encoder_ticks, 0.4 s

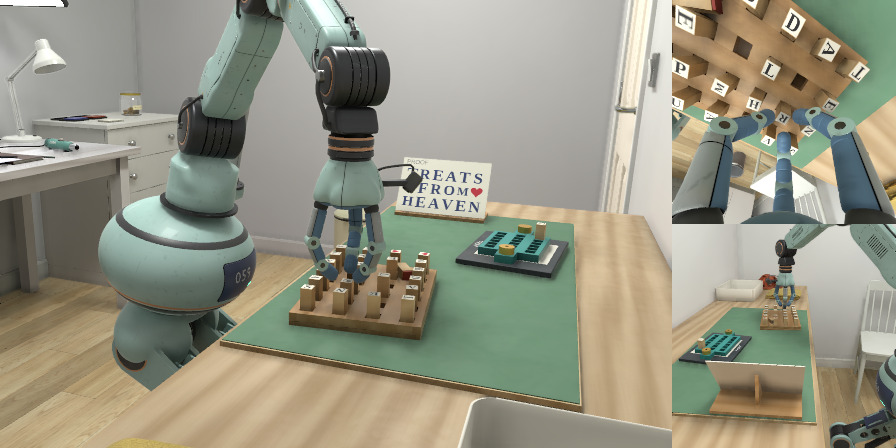R joints 45 32 79 9 61 35, 398 -403 75, 0 0 -100, 11 -99 0, 25, tips 0 -21 147, 18 10 147, -18 10 147. Torso joints 155. Base. Camera 652 -1195 345, -31 92 -24, 94 33 3
2560,2417,2942,2152,2744,2446,25,0,-21,147,18,10,147,-18,10,147,155,0,0,2048

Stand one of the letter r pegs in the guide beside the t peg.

2558,2426,2950,2154,2726,2445,25,0,-21,147,18,10,147,-18,10,147,155,0,0,2048
